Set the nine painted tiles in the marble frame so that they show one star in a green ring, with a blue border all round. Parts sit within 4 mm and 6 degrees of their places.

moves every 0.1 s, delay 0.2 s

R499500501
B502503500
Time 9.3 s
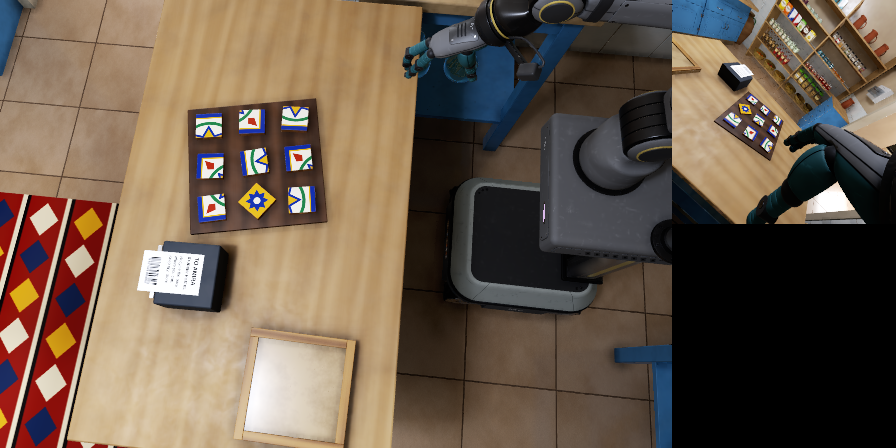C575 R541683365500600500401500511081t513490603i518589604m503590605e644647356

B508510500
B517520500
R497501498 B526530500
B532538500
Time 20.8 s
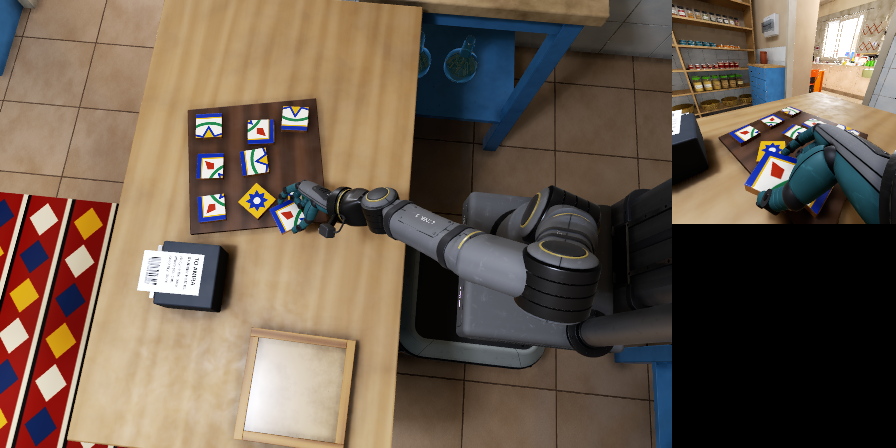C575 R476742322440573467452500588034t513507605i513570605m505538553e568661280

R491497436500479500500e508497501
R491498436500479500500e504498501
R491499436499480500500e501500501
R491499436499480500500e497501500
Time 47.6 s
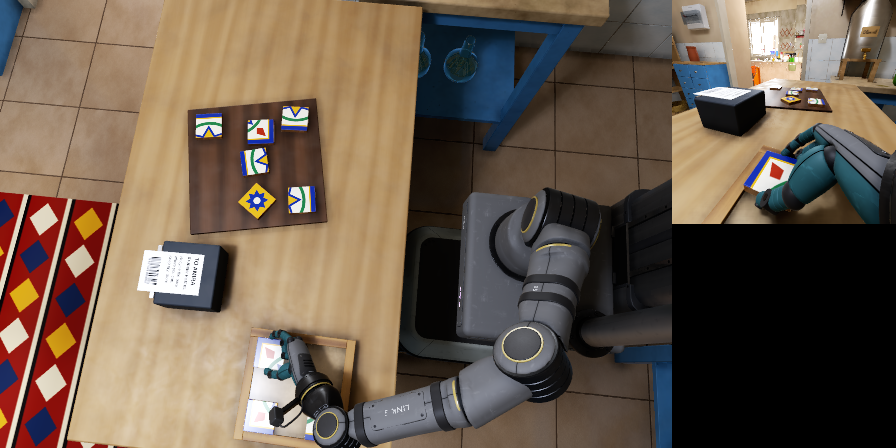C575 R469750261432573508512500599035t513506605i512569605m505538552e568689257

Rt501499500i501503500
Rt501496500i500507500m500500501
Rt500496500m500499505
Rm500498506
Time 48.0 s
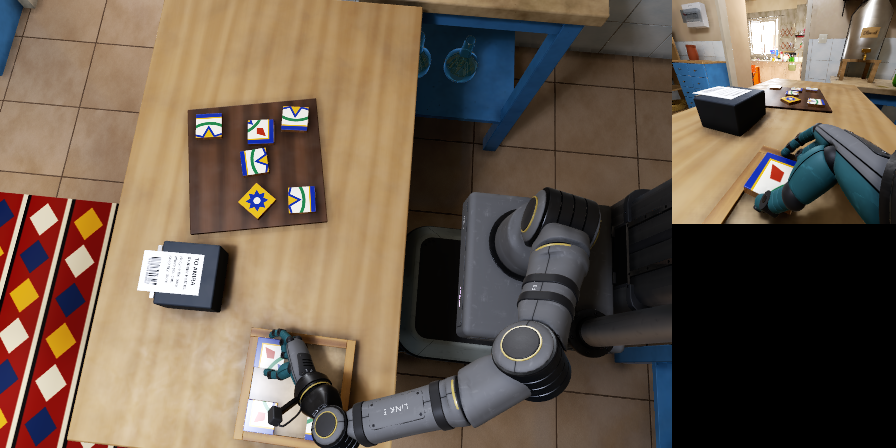C575 R469750261433573508512500599038t513504605i513571605m505538552e567689257

R500499501t499500500m500499506
R500493501500500499500m500500505
R500486504500499498500t500502500i500499500m500500504
R498481516504495495500t500503500i500496500
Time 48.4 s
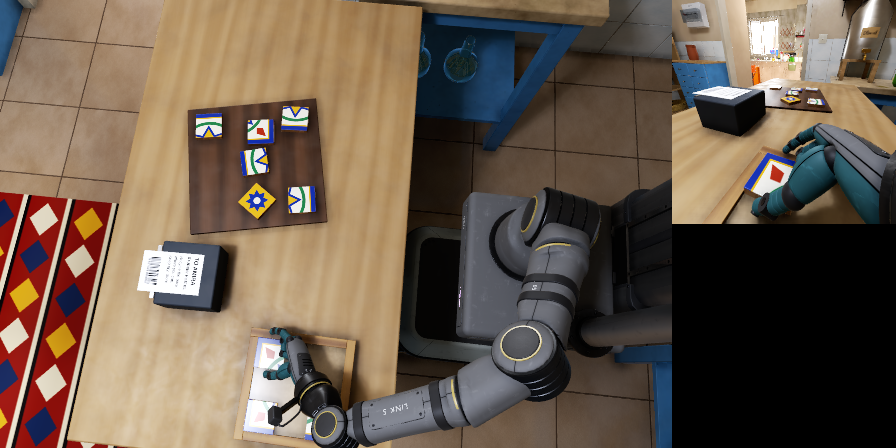C575 R469750261433573508512500599044t513500605i513577605m505536558e567689257

R497482529507490492500t500501500i500499500
R496486538510487489500
R496490541511486488500
R496492541512486487500
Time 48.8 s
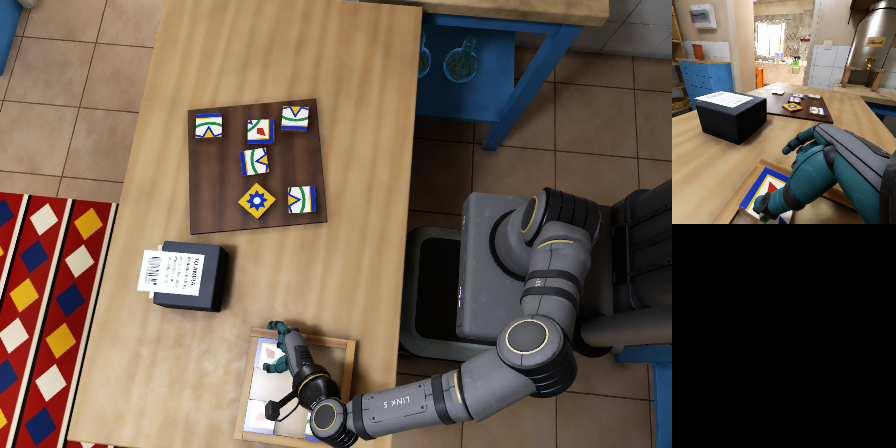C575 R469745265436577508506495600041t513502605i513575605m505536562e568684259

R496494542512486487500
R496495541512486488500
R497496541511486488500
R497496541511486488500
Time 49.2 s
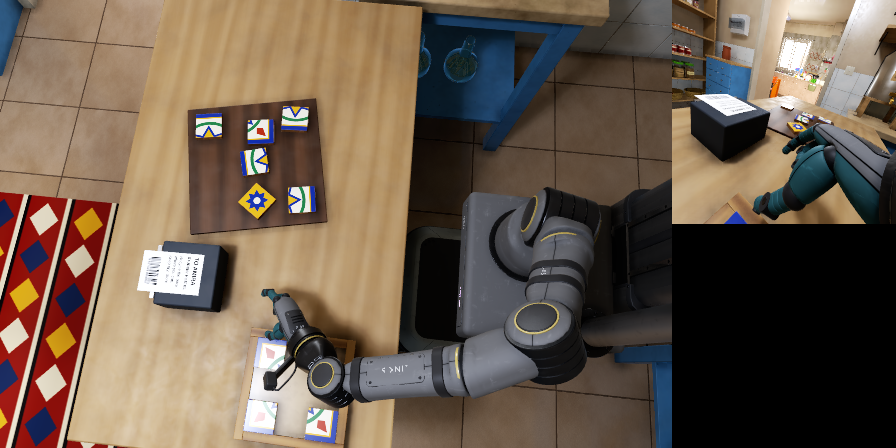C575 R468742280448585509487482597041t513502605i513576605m505536562e568676263

R497497542512486487500
R496497541512485487500
R496498541512485487500
R496498541511486488500
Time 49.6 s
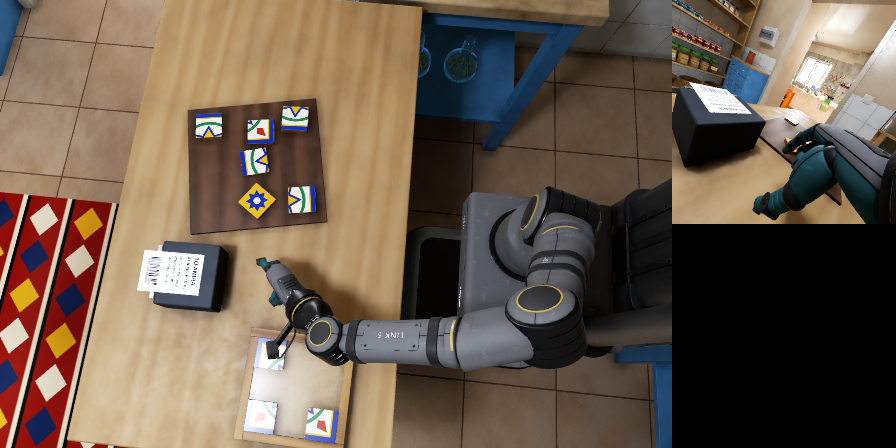C575 R467741295459590513466472590041t513502605i513576605m505536562e567672268

R497498541511486488500
R497499541511486488500
R497499541511485488500
R496500541512486488500
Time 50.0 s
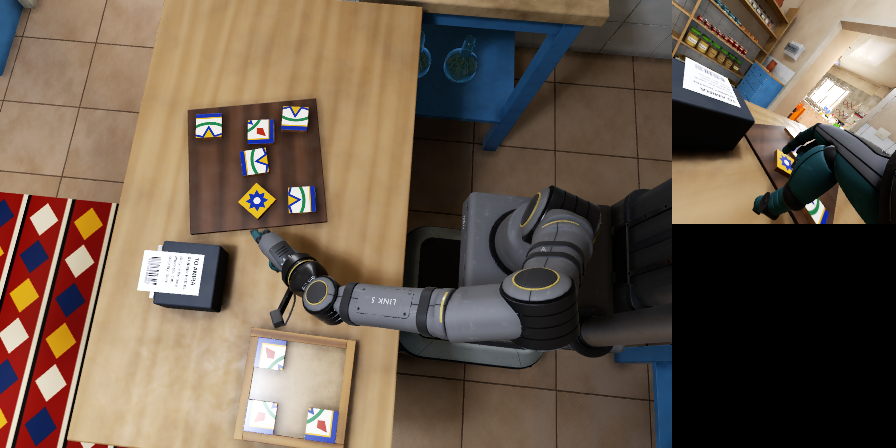C575 R466741309471594521446466577041t513502605i513576605m505536562e564668273

R496500541512486488500
R496501541512486487500
R496501541511485487500
R496501540511485487500
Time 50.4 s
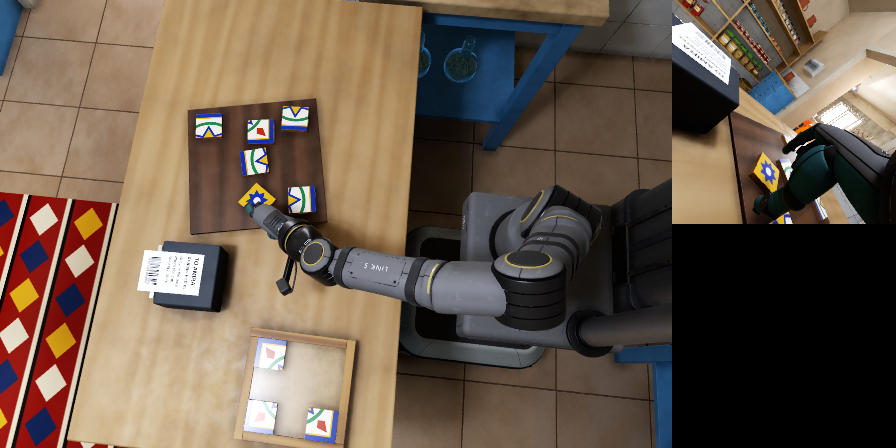C575 R465741324481593530428466560041t513502605i513576605m505536562e560667279

R496502540511486488500
R495502540512486488500
R495503540512486488500
R495503540512485488500
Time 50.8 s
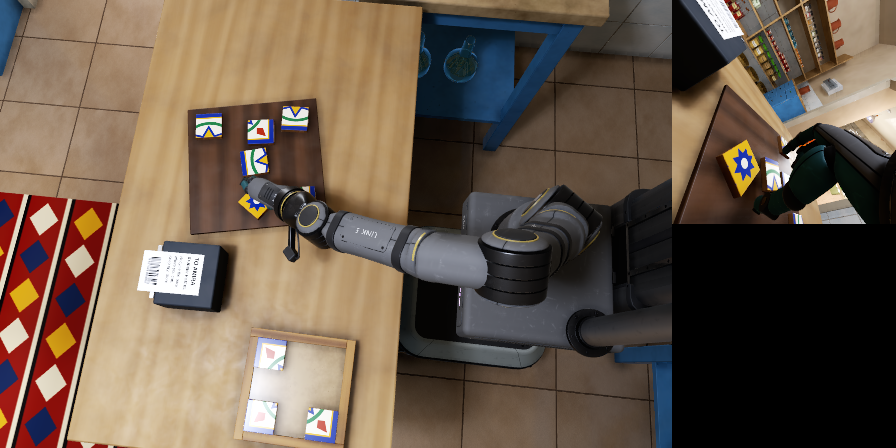C575 R464741337489591539415471543041t513502605i513576605m505536562e555666286

R495504540511485488500
R494505540511486488500
R494506540511486488500
R494508539511486488500
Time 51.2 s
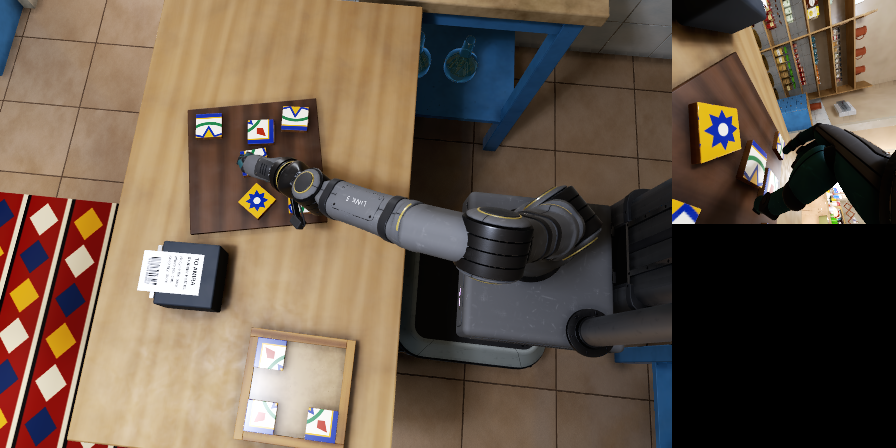C575 R462742354495585553404482521041t513502605i513576605m505536562e550666294

R494509536510487489500
R495510527508490492500
R497510517505494495500
R498507508
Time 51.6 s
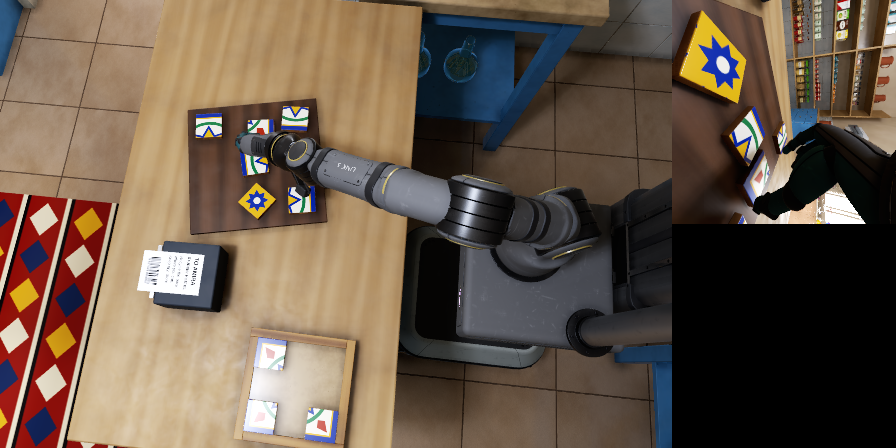C575 R460745368498577563400495502041t513502605i513576605m505536562e545668306

R499503503501499499500
R500500501
hold
hold
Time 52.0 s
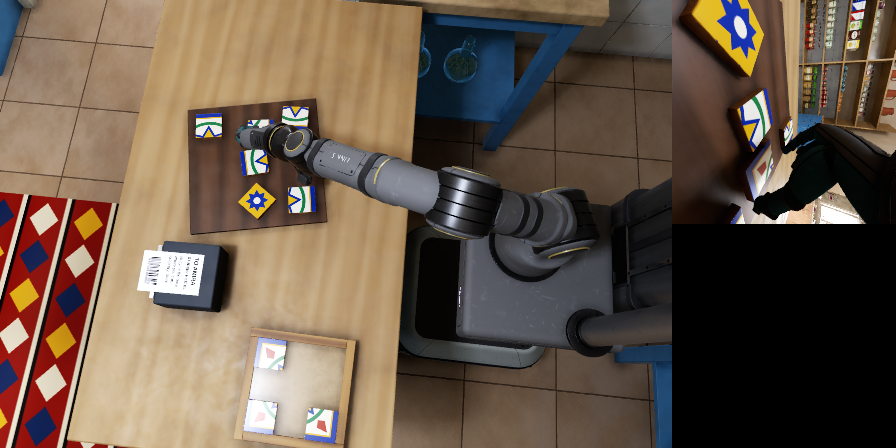C575 R459748372498574567400500497041t513502605i513576605m505536562e543670308

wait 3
R500500500
hold
hold
R500506500
R500511500
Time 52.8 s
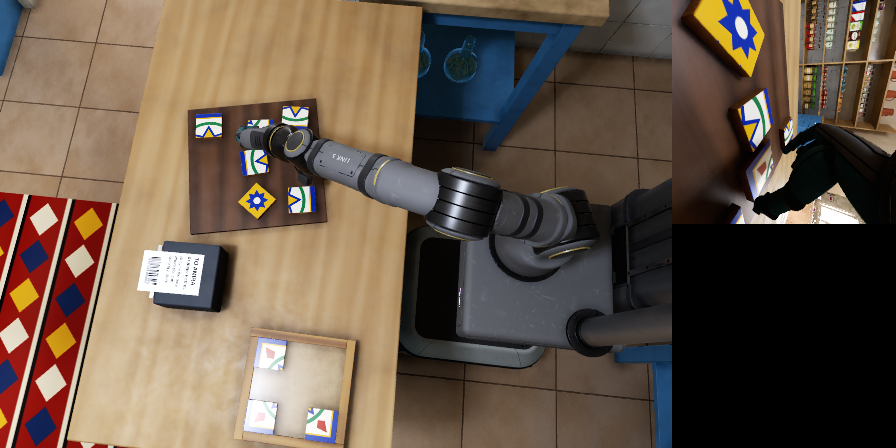C575 R459748372497574567400500496041t513502605i513576605m505536562e543670308

R500514500
R500512500t500502500i500498500
R500508500t500507500i500492500
R500505501t500505500i500498500
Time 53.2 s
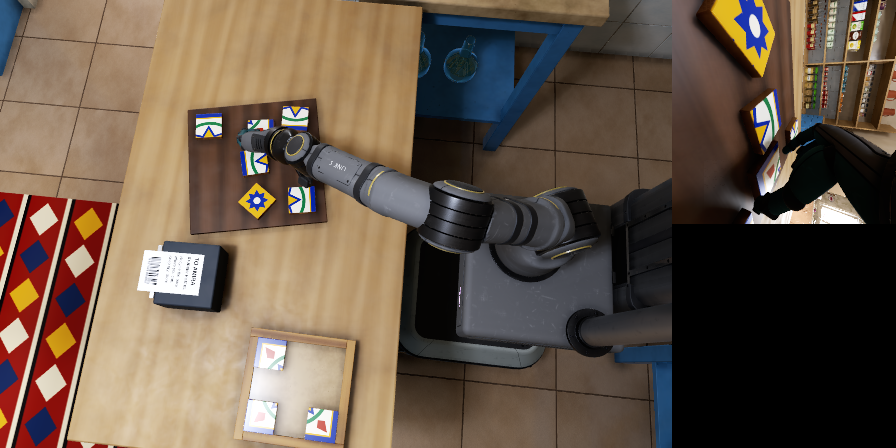C575 R459751372498574567400500496041t513502605i513576605m505536562e541674304

Rt500504500i500496500
Rt500507500i500493500m500500498
Rt501509500i501490500m500500497
hold
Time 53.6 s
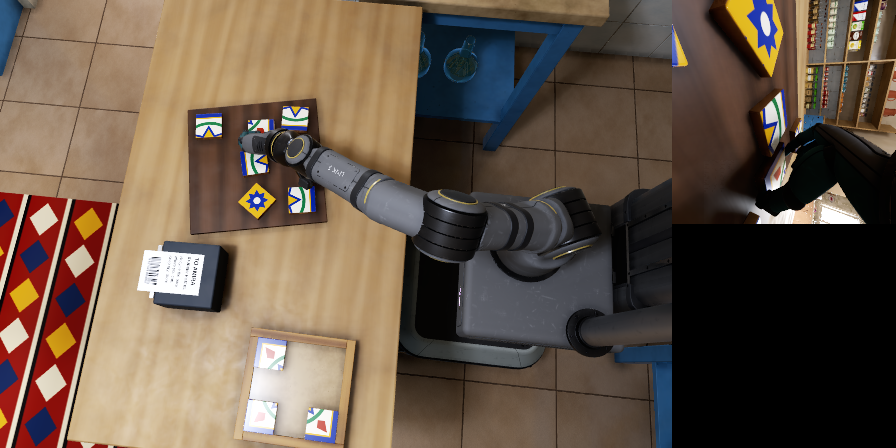C575 R459753372497574567400500496034t513507605i513571605m505536562e539676302

Rt501511499i501489499m500500497
hold
R500500500m500500497
R500499500
R500493500
R501485497499499500500m500500498
R506478485500494500500
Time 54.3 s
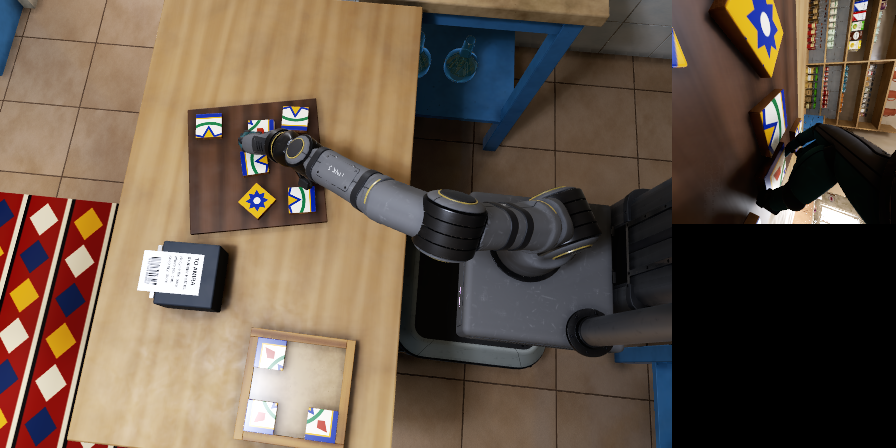C575 R459753372497574567400500496033t513507604i513570605m505536556e539676302

R512477469500489500500e520484472
R517480452500484500500m500501498e524489454
R520484444500481500500e529489454
R522488441500480500500e532488461
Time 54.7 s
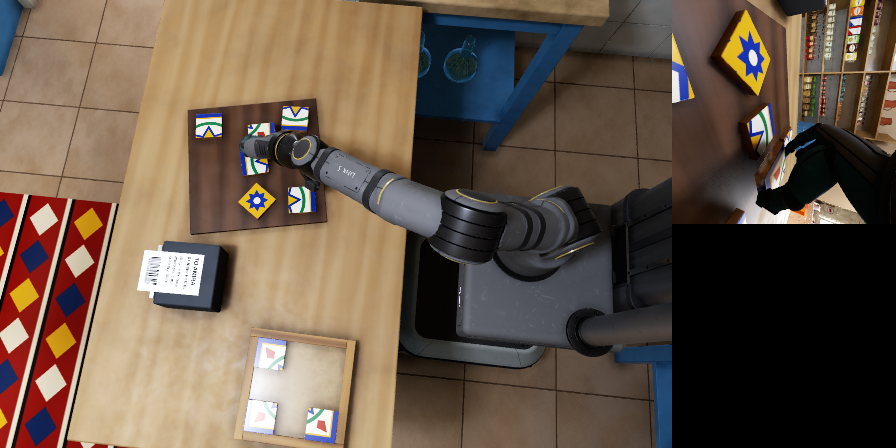C575 R462746365492574566401500488033t513507604i513570605m505536554e544671300

R522491441500479500500e535487469
R522494440500479500500e536486476
R522495440500479500500e536486482
R522496439500479500500e536486486
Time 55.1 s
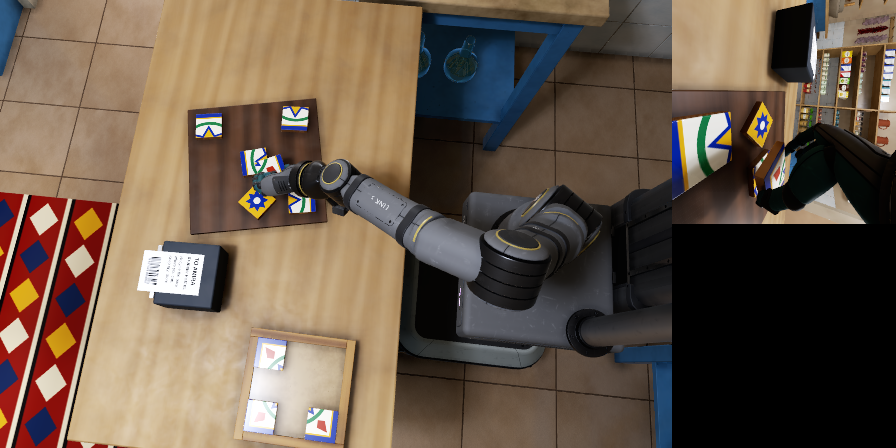C575 R468742346477574563406500466034t513507604i513570605m505537553e555667285

R521497440500478499500e536487491
R521499440500478499500e534489494
R521499440499478499500e533490497
R522500440499479500500e531490498
